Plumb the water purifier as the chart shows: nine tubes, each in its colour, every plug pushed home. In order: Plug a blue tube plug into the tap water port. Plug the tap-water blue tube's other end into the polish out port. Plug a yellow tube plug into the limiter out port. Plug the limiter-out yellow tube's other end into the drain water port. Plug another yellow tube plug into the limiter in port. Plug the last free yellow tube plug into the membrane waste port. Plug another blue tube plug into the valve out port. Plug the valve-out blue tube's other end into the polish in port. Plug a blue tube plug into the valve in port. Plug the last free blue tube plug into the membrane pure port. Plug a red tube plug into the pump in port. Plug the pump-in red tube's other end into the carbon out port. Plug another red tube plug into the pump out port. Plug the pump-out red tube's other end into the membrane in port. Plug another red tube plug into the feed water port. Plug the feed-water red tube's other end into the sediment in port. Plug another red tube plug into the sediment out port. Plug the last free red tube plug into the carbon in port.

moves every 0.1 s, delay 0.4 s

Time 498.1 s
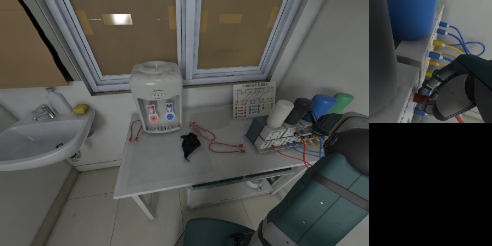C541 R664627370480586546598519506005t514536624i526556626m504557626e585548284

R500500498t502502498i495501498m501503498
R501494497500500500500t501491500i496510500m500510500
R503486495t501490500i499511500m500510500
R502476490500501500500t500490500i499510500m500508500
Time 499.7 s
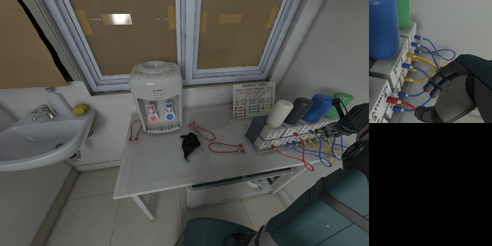C541 R663605352484587547598520498027t515526624i521568626m504568626e575539271

Rt500472501i496529500m501478469
Rt500468498i495528498m502482459
Rt500477497i496520496m501492466
Rm501498484
Rm500499494
Rm500500497
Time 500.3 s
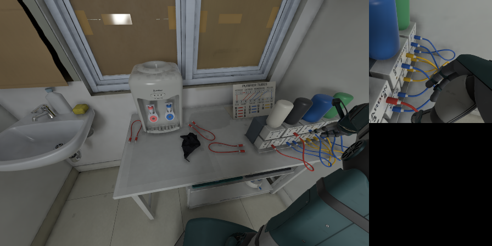C541 R663605352484587547598520498043t515511626i519586628m505551609e575539271

R498501500500499499500t500504501i500490502
R489504497498495498500t500511501i500489502
R478509493496491496500t500515501i500485501
R467515489494486494500t500512500i500489500
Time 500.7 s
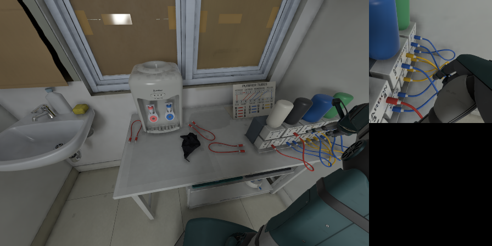C541 R663605352484587547598520498071t515488623i515606624m506543577e575539271

R459518487493482492500t500511500i500490500
R455520486492480491500t500512500i500489500
R453520487492479491500t500512500i500489500
R453521487491479492500t500510500i500489500
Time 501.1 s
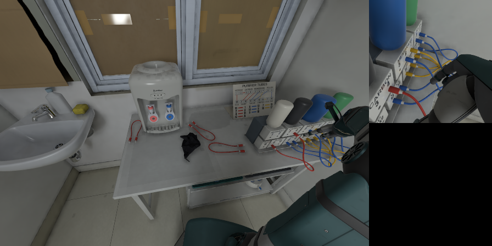C541 R657608350483589542599515507051t515501625i515591626m506543575e572537269

R453520488491478491500t500509500i500488500
R454521494492476490500t500509500i500494500
R455521501492474490500t500501500
R459520510492473489500t501506499i501491498m500500499
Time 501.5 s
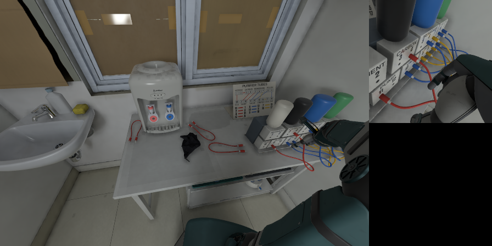C541 R638617343486595527594504535031t515515625i515577626m506543575e561534261

R463518517492472489500t500504500i500498500
R466517523492472489500t501509498i501492498
R467517527493472488500t500501500i499502500m500500501
R468517530494472488500
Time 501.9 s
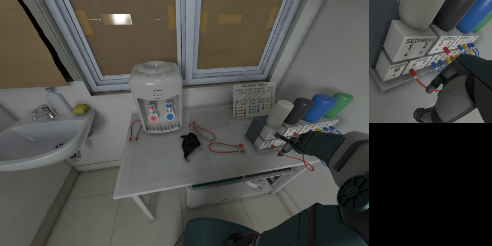C541 R619626340495599510575497566019t515522625i515569626m506543575e553532254

R468517531495472488500i499504501
R468517531495473487500
R469517530496473487500
R473514525497478489500
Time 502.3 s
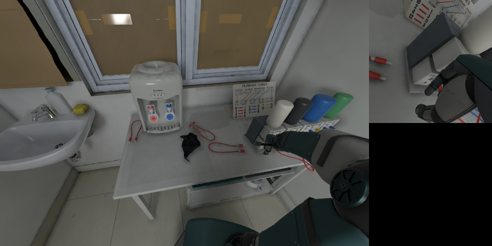C541 R606634349511599500540495591011t515528624i516564625m506543574e554533258

R479510519498483492500
R487506511499491495500
R494502505500497499500
R498500502
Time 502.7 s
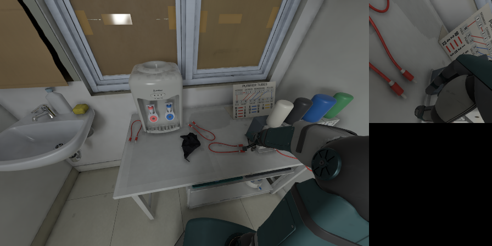C541 R595641361531595501501499600014t515527624i515567625m506543575e556534267

hold
hold
hold
R500499499500510509500
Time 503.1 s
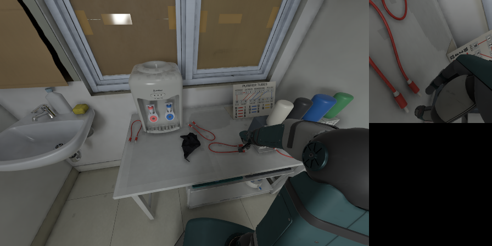C541 R591643365536593503489500599014t515527624i515567625m506543575e557535271

R500499498500519516500
R500499498500515512500
hold
hold
hold
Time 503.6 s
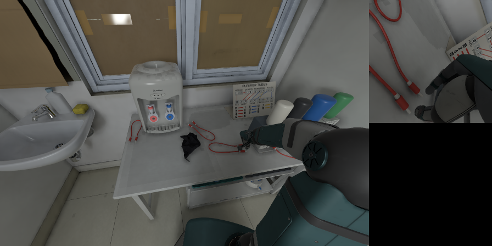C541 R591643365528596500499500600014t515527624i515567625m506543575e557535271

R501507500
R500514500
R500520500
R500523500
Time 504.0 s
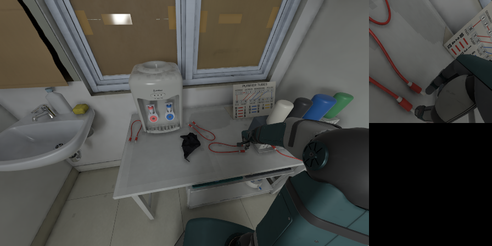C541 R590642364521598498508500600014t515527624i515567625m506543575e557535271

R500522500
R500518500
R500513500
R500510500
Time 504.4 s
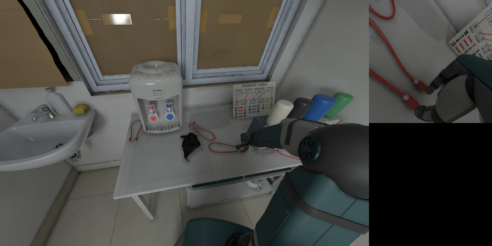C541 R590648364521598498508500600014t515526624i515567625m506543575e558536275

hold
Rt500505500i500496500
hold
Ri500495500
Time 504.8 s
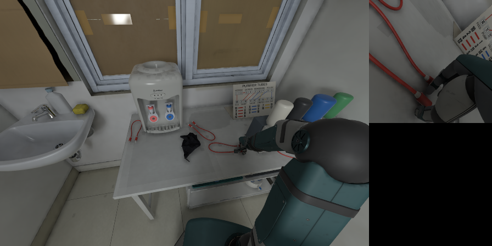C541 R590656364521598498508500600014t515526624i515567625m506543575e560538280

Rt501505500i501494500
Ri501494500
Rt500504500i501493499
R500504498t500504500i501492499
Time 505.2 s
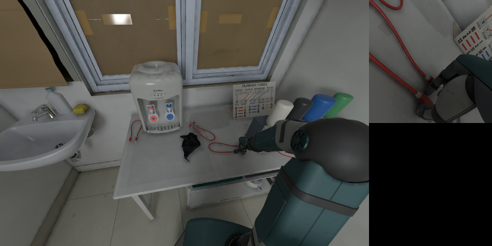C541 R590656365521598499508500600010t515529624i515566626m506543575e560539281

Rt500504500i501492499
Rt500504499i501493498m500500499
Rt501515494i503481493m500500497
Rt503526488i505472486
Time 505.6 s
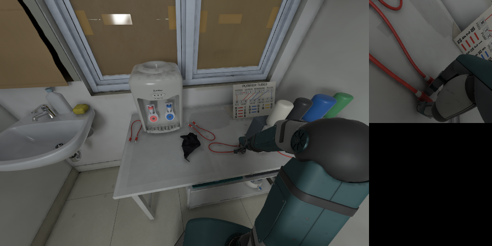C541 R590656365521598499508499600004t515534624i515562626m506543575e560539281

Rt504529486i506470485m500500497
Rt504529487m500500497
Rm500500497
Rm500500497
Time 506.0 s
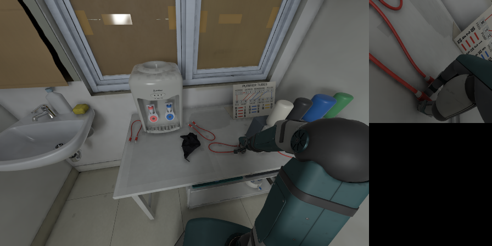C541 R590656365521598499508499600001t515536624i516560626m506543573e560539281

Rm500500497
hold
R500502498m500500497
R499492498
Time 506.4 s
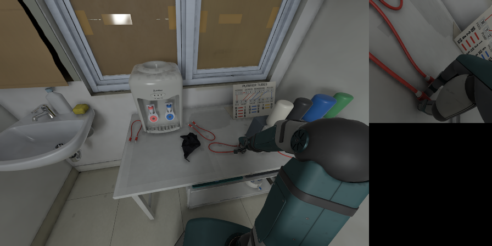C541 R590656365521598499508499600000t515536624i516559625m506543569e560539281

R499478497m500500497
R498462497499499500500t503526488i505474488
R497452497t502519493i503481493m500501498
R496448497498499500500t502515495i503485495m500501498
R495447497498498500500t502518493i503482493
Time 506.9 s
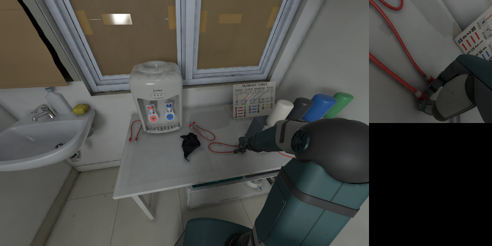C541 R590656364521598498508500600000t515536624i516559625m506544566e560538279

R494448498497498500500t503521492i504478491
R494448499497498500500t503524490i504476489
R494448500497498500500t503527488i505473487
R494448500498498500500t503529486i505471485
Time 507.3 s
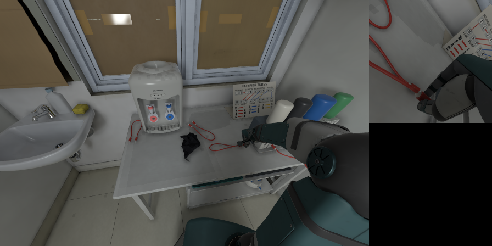C541 R589636363521598497507501600001t515536624i516559626m506545563e555534266

R493448499498498500500i504471486
R493449499498498500500
R492449500499498500500t504529487
R491449501499497500500
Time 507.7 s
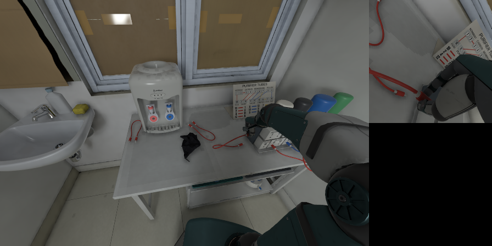C541 R586614362521598495503505600001t516536624i517559625m506545562e551532256

R490448500500497500500
R489449500501498500500
R489449500502498500500
R489450501502497499500
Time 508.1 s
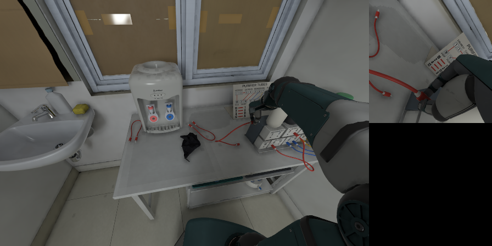C541 R583591361521597494500506600000t515536624i516559625m506545562e550532251

R489450501502497499500
R489451500502498500500
R490459500501498500500
R492470500501498500500
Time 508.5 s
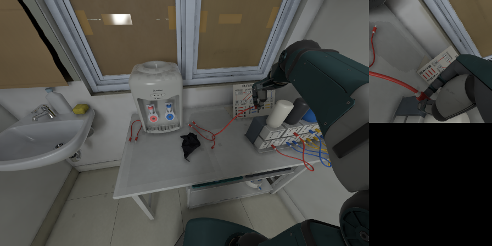C541 R579569361522597496496505600000t516536624i516559625m507545562e549532251

R496484501
Rt504526489i505474488
Rt503519493i504481493m500501500
Rt502513495i502486495
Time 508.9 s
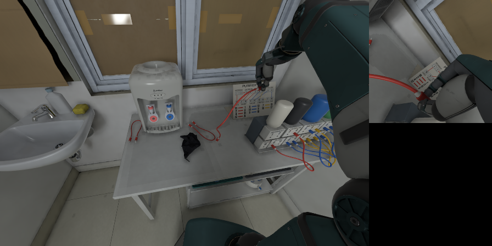C541 R575548362523597499492503600000t516536624i516559625m506545562e550532254

hold
R500500500
Ri502486495
hold
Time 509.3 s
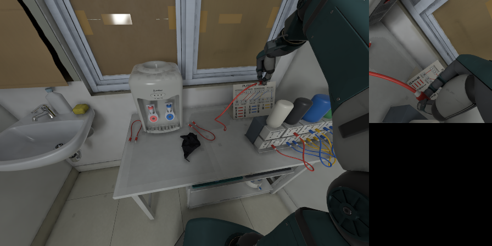C541 R574544362523597500491502600001t516536624i517559626m506545562e550532256

hold
hold
hold
hold
